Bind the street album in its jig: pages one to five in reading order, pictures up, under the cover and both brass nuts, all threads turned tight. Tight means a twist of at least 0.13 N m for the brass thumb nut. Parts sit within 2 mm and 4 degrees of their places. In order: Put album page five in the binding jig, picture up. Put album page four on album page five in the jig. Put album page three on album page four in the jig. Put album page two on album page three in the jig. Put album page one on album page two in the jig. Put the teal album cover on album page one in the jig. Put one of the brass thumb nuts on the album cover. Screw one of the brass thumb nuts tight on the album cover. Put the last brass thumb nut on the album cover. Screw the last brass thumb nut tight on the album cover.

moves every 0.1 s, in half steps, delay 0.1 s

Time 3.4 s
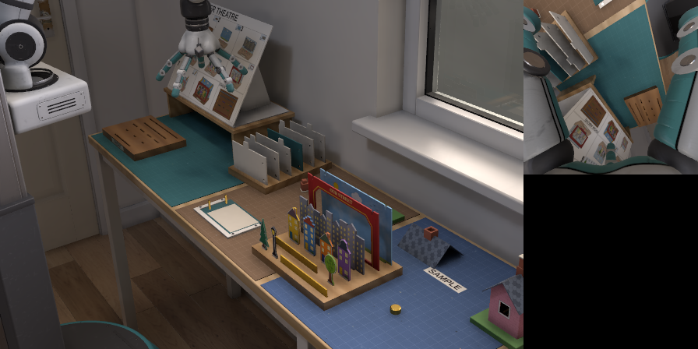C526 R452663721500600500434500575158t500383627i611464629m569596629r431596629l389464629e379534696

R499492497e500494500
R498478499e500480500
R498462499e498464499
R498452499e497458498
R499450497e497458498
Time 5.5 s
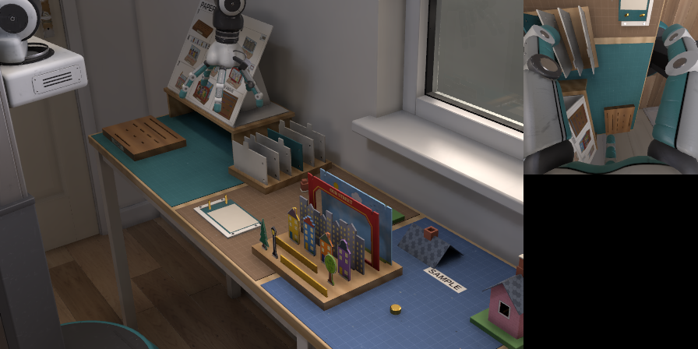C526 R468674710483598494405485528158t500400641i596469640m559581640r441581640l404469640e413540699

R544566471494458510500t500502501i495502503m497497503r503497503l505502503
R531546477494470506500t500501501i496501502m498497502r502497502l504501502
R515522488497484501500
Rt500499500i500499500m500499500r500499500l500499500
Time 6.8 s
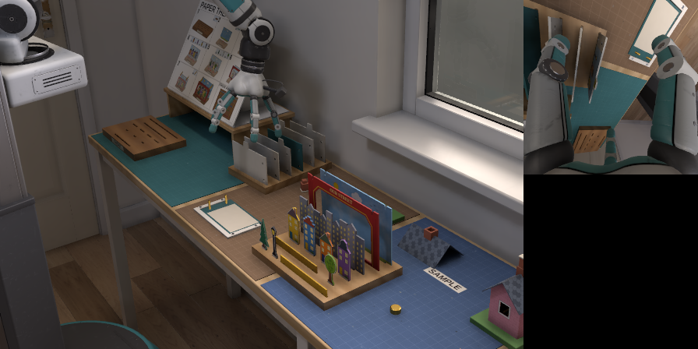C526 R477687704479597485402479500158t500407645i589471645m555575645r446575645l411471645e423552700

hold
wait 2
R498520499
R498542499
R498550499
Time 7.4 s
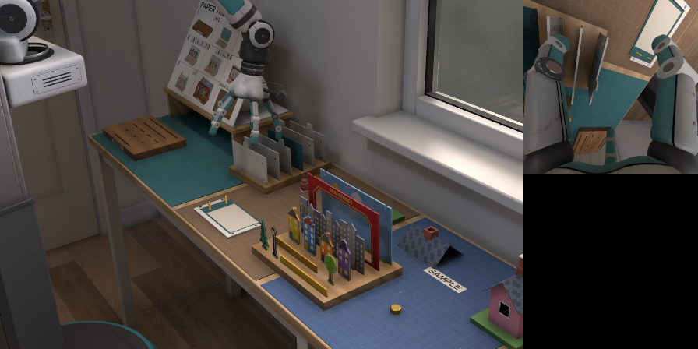C526 R477692704479597485402479500158t500407644i589471645m555575645r446575645l411471645e425555701

R497546498
R493536496
R490524494
R486512489
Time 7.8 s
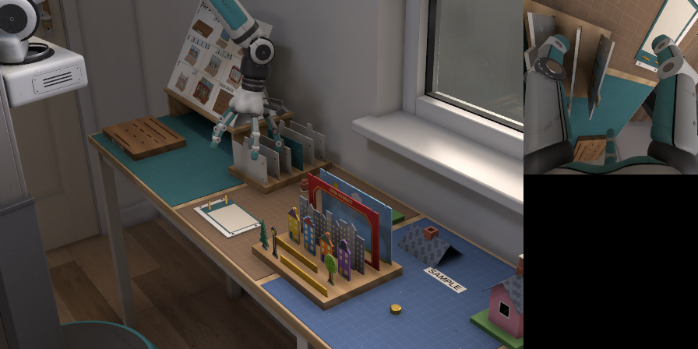C526 R477701703479597485402479500158t500407644i589471645m555575645r446575645l411471645e428560701

R481502486
R479498485
R476498485
R473498483l501501501
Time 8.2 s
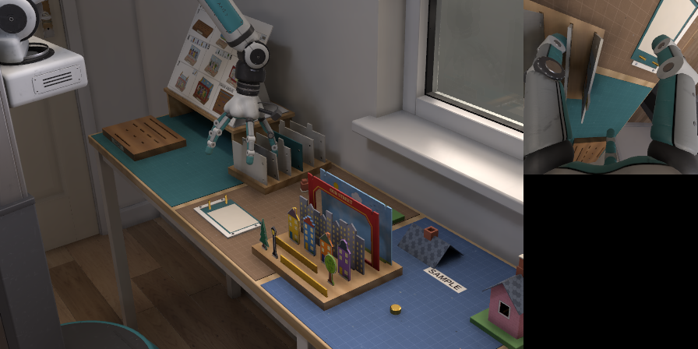C526 R473701700479597485402479500158t500405644i589471645m555575645r446575645l410469644e427558699

R472498480t500502501l502502501
R472498480
R474498481t500503502l503503502
R474498481l503503502
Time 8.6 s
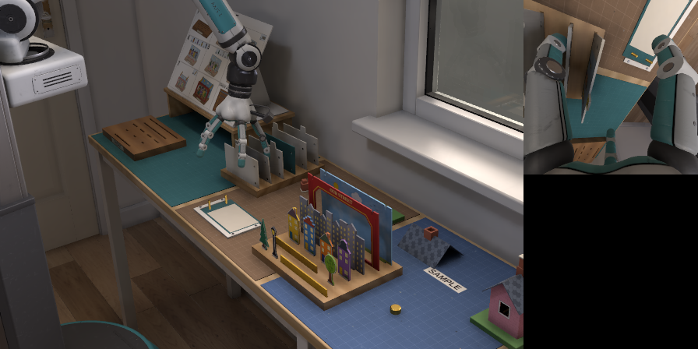C526 R468701697479597485402479500158t500405644i589471645m555575645r446575645l410469644e426555697

R474498481l503504502
R474498481
R474498481t500503501
R472498480l503503501
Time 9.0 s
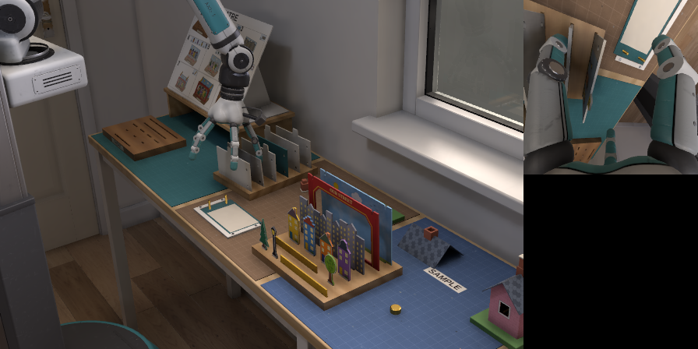C526 R464701693480597485402479500158t500406645i589471645m555575645r446575645l410471645e425553696

R474498481t500503501l503503501
R483498489
hold
hold
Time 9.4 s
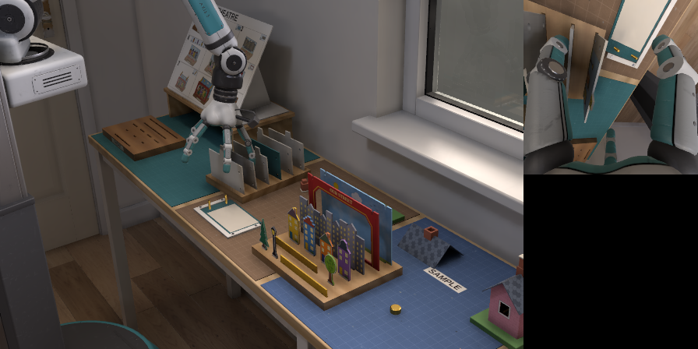C526 R460701691479597485402479500158t500407645i589471645m555575645r446575645l412472645e424551694

hold
R497498498
Rt500501500
Rl501500501
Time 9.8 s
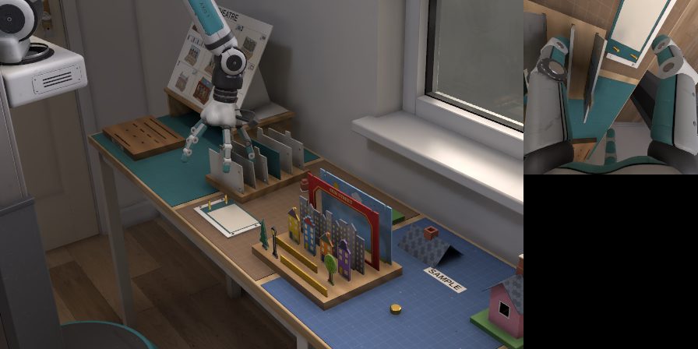C526 R460701691479597485402479500158t500408645i589471645m555575645r446575645l412472645e424551694

hold
Rt500499500
R502494504
R509488508l501500500
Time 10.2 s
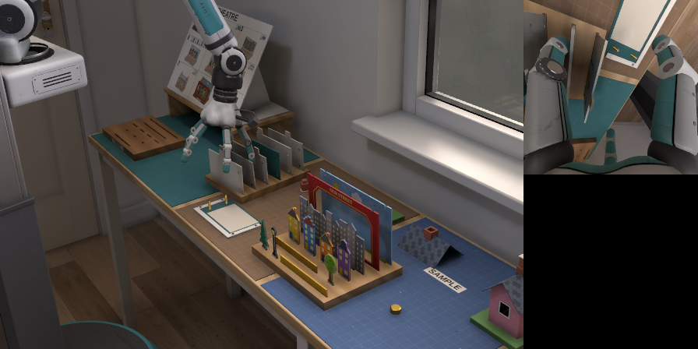C526 R460701691479597485402479500158t500407645i589471645m555575645r446575645l412472645e424551694

R509472508l500499500
R505452503l499499499
R509438508
R522438518
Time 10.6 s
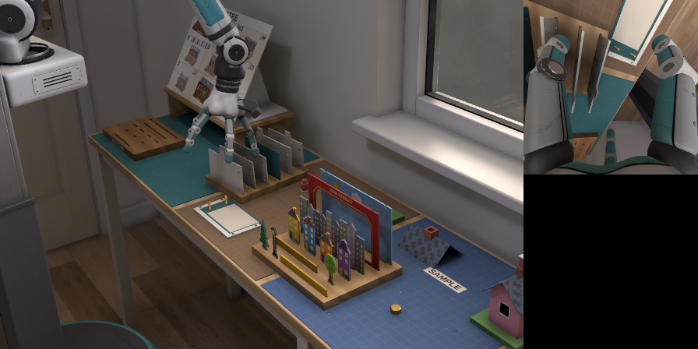C526 R462691692479597485402479500158t500407645i589471645m555575645r446575645l412472645e420546695

R544458535
R568484550
R579502559t500498499i501499499m501501499r499502499l498499499
R581506563
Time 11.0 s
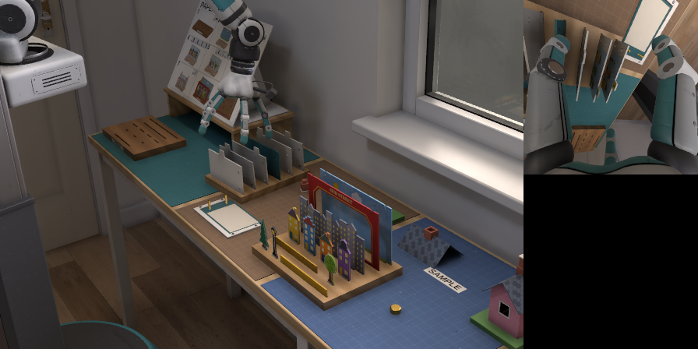C526 R476687703479596485402479500158t500407645i589471644m555576645r445575645l411471645e422550700

R581506563
R579506562t500501500i500500501r499500500l500500501
R579506562t500499499i501500499m501501499r499501499l499500499
R582506561
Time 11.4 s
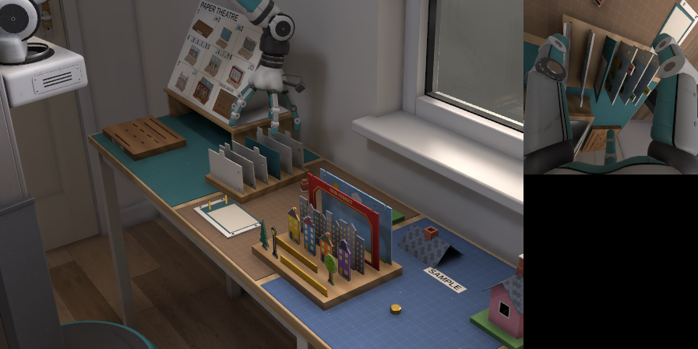C526 R494688717478596484402478500158t500406644i590471644m556576644r444577644l410471644e429566706

R560502544i501500499l499500499
R523500519
hold
hold
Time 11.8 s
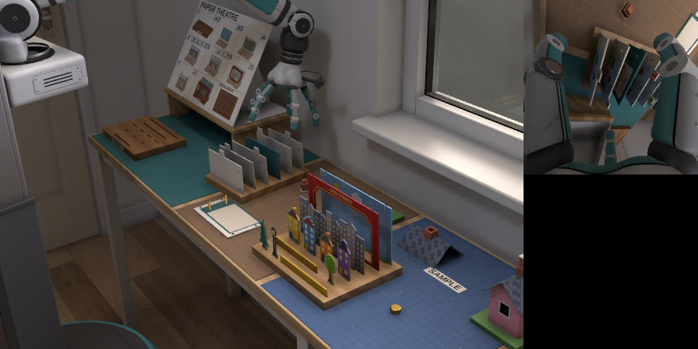C526 R502689723479596484402478500158t500404643i591470643m556577643r444577643l409471643e432575709

R498500499
R500522500
R498542499
R497552498
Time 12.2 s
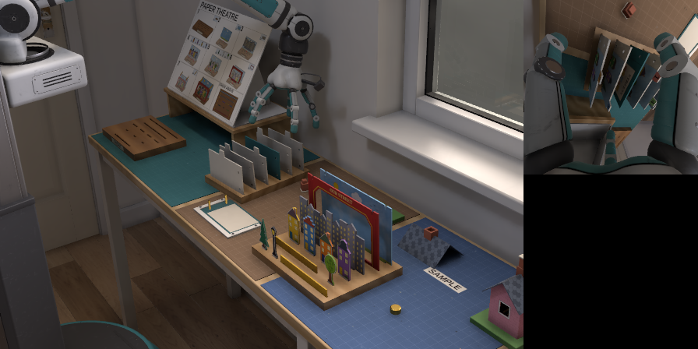C526 R502692723479597485402479500158t500404643i591470643m556577643r444577643l409471643e432576709

R497550498
R498546499
R497542501t500502501l501500500
R497532501t500503502i497501502m498498502r502498502l503501502
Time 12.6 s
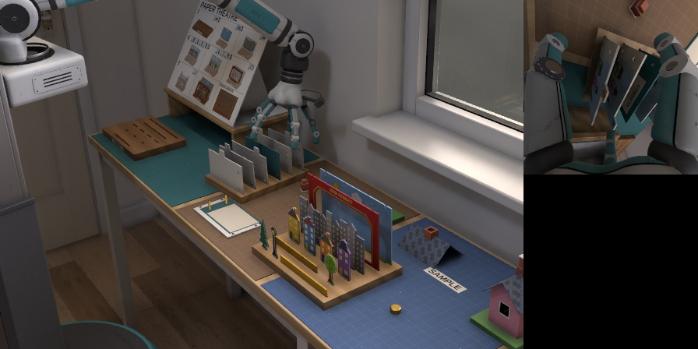C526 R502705723479596485402478500158t500405643i591470643m556577643r444577643l409471643e435586710

R498522499t500504502i496501502m498497502r502497502l504501502
R498510499t500500501i501500500m500501500r499500500l499500500
Rt500501500i499500501m499499501r501499501l501500501
Rt500501500i496501502m497496502r503496502l504501502
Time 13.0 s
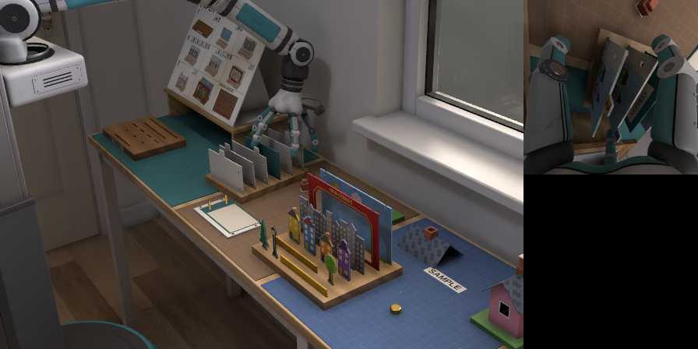C526 R502708723479597485402479500158t500407645i590471644m555576644r444576644l411471644e435589710

Rt500501500i499500501m499499501r501499501l501500501
R498498499t500503502i497501502m498497502r502498502l503501502
Rt500506501i496502501m497496501r503496501l504501501
Rt500507501i494502501m497496501r503496501l506502501
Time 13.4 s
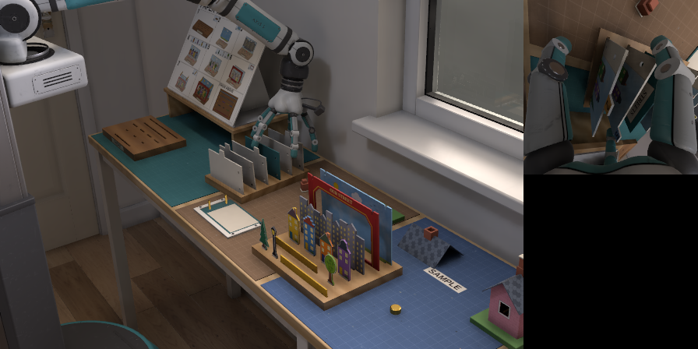C526 R502708723479597485402479500158t500411647i586472646m552572646r447573646l414472647e435589710

Rt500502500m497496500r503496500l505502500
Rt500501500m498497500l504501500
Rm500499500r501499500l501500500
Rt500503502i493503503m497496502r504494503l505502502
Rt500504502i491503503m496494502r505493503l507502502
Rt500505501i490504503m495493502r506492503l508503502
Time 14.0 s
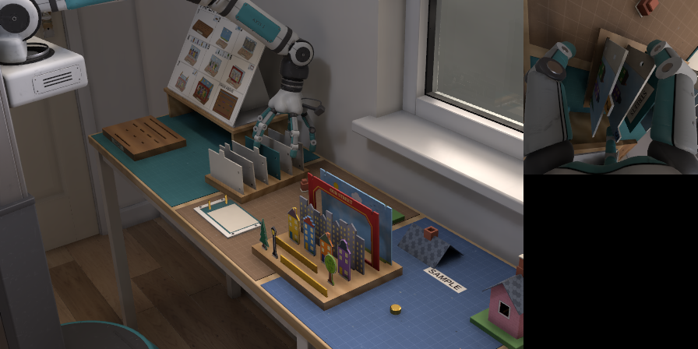C526 R502708723479597485402479500153t500415647i582473647m549568647r449569646l421474647e435589710

hold
Ri491504502
Rr507493502
hold
